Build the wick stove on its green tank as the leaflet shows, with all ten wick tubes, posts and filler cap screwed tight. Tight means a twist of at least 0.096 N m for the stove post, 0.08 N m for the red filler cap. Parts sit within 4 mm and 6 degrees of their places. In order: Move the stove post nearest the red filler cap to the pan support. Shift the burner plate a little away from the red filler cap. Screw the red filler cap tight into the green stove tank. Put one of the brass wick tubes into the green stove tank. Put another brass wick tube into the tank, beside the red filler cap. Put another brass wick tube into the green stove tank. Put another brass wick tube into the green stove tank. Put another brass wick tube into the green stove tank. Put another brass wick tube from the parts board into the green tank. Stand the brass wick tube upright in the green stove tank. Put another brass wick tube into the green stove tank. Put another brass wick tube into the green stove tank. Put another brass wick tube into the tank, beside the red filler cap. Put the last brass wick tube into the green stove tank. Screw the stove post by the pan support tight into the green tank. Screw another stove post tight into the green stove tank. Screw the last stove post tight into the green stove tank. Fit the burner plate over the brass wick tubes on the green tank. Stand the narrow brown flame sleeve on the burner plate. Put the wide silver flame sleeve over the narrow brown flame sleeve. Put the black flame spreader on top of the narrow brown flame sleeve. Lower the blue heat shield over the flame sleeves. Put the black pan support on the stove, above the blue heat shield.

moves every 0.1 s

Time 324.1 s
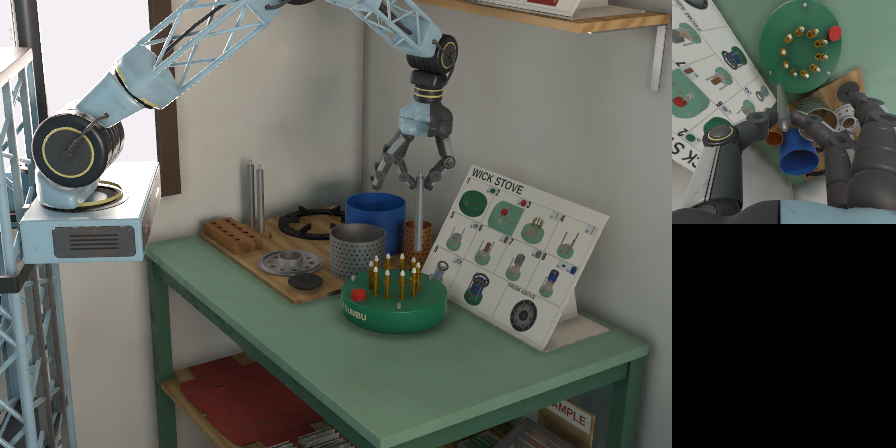C521 R549664754495600501400495497012t500480675i530594676m500516677r470595676e485542676

R519517490499494499500
R508517496
R501514500
R500510500
R499506501
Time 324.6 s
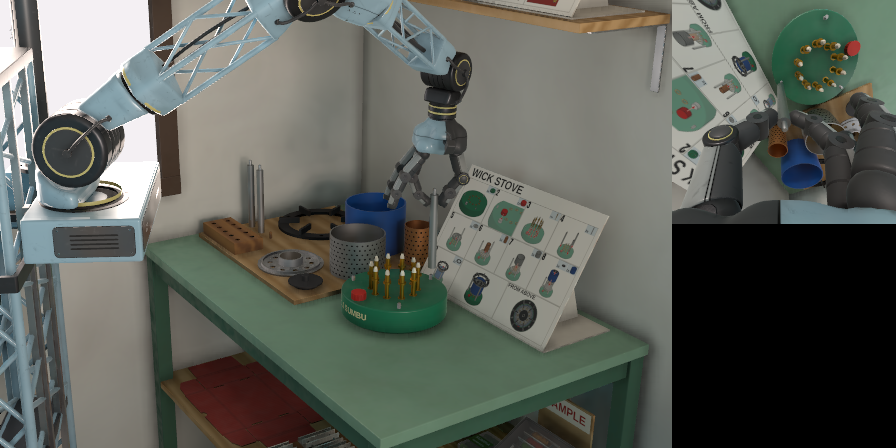C521 R555672751495600499400495492012t500480675i530594676m500516677r470595676e489548676

R499503500
R500501500
hold
hold
hold
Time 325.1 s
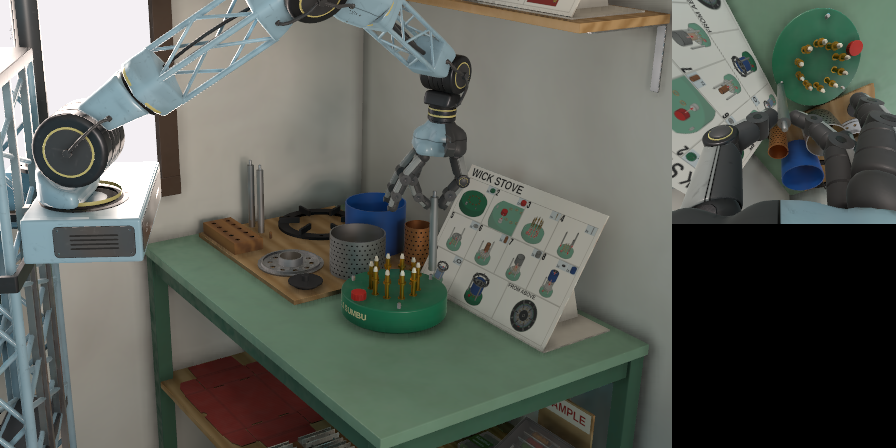C521 R555673751495600499400495492012t500480675i530594676m500516677r470595676e490549676

R498500498
R497501496
R497501495
R498502497
R499503499
